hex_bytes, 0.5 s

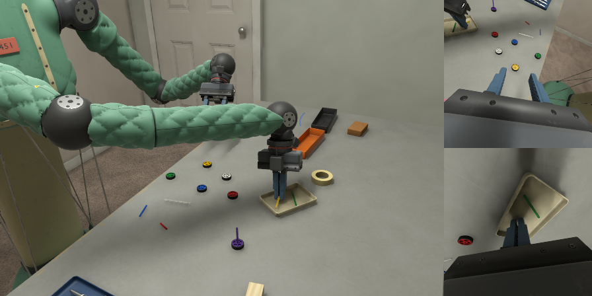R 125 575 788, -3 95 -31, 93 -9 -37, 4. L -57 463 1080, -20 61 -77, -97 0 25, 48. Camera 1376, -3 47 88, 100 6 0

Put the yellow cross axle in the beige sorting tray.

8048017FE804816810D4980080080080080080090B
